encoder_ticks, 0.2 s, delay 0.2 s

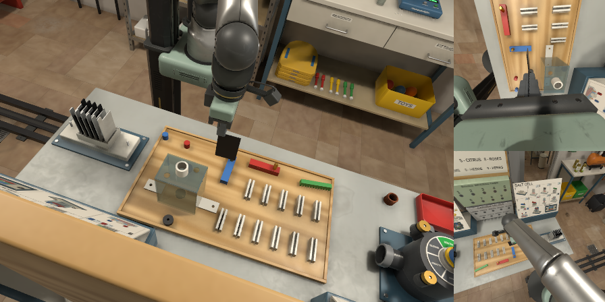R joints 59 20 -11 98 5 63 -74, 225 -463 236, 0 1 -100, 4 -100 -1, 1. Torso joints 575. Base. Camera 296 -895 757, -7 59 -81, 95 28 13
2725,2274,1921,3160,2101,2767,1201,1,575,0,0,2048

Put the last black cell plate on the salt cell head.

2771,2217,1829,3213,2115,2785,1375,0,575,0,0,2048
